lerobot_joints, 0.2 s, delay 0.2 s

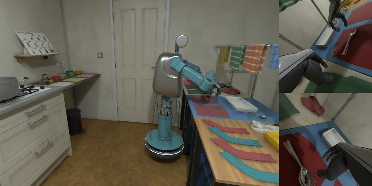R joints 65 24 -72 107 38 -90 62, 473 -54 856, -18 -5 -98, 96 19 -19, 38, tips 15 21 124, 21 73 126, 4 74 126. L joints 77 69 -91 133 43 -52 47, 420 210 874, 0 0 -100, -87 50 0, 18, tips 15 -24 124, 15 -70 126, 7 -43 74. Torso joints 279. Base. Camera 2 -1649 1322, -18 94 -29, 98 18 0
{"right_j1.pos": 65.3, "right_j2.pos": 24.2, "right_j3.pos": -71.9, "right_j4.pos": 107.3, "right_j5.pos": 38.2, "right_j6.pos": -89.7, "right_j7.pos": 61.9, "right_grip.pos": 39, "right_thumb_x.pos": 15.2, "right_thumb_y.pos": 20.6, "right_thumb_z.pos": 124.2, "right_index_x.pos": 21.5, "right_index_y.pos": 73.2, "right_index_z.pos": 125.7, "right_middle_x.pos": 3.8, "right_middle_y.pos": 73.6, "right_middle_z.pos": 125.6, "left_j1.pos": 76.8, "left_j2.pos": 68.9, "left_j3.pos": -90.8, "left_j4.pos": 132.7, "left_j5.pos": 42.8, "left_j6.pos": -51.9, "left_j7.pos": 47.3, "left_grip.pos": 18, "left_thumb_x.pos": 15.0, "left_thumb_y.pos": -24.2, "left_thumb_z.pos": 124.4, "left_index_x.pos": 15.0, "left_index_y.pos": -70.2, "left_index_z.pos": 125.6, "left_middle_x.pos": 6.6, "left_middle_y.pos": -43.4, "left_middle_z.pos": 73.8, "t1.pos": 279.1, "forward.pos": 0.0, "left.pos": 0.0, "turn_left.pos": 0.0}

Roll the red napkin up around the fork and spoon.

{"right_j1.pos": 63.3, "right_j2.pos": 27.6, "right_j3.pos": -72.0, "right_j4.pos": 112.0, "right_j5.pos": 28.5, "right_j6.pos": -90.6, "right_j7.pos": 69.7, "right_grip.pos": 40, "right_thumb_x.pos": 15.2, "right_thumb_y.pos": 19.8, "right_thumb_z.pos": 125.0, "right_index_x.pos": 21.4, "right_index_y.pos": 72.5, "right_index_z.pos": 125.7, "right_middle_x.pos": 3.8, "right_middle_y.pos": 73.6, "right_middle_z.pos": 125.6, "left_j1.pos": 76.8, "left_j2.pos": 68.9, "left_j3.pos": -90.8, "left_j4.pos": 132.7, "left_j5.pos": 42.8, "left_j6.pos": -51.9, "left_j7.pos": 47.3, "left_grip.pos": 18, "left_thumb_x.pos": 14.8, "left_thumb_y.pos": -23.8, "left_thumb_z.pos": 124.6, "left_index_x.pos": 15.5, "left_index_y.pos": -70.5, "left_index_z.pos": 125.5, "left_middle_x.pos": 6.6, "left_middle_y.pos": -43.5, "left_middle_z.pos": 73.8, "t1.pos": 279.0, "forward.pos": 0.0, "left.pos": 0.0, "turn_left.pos": 0.0}
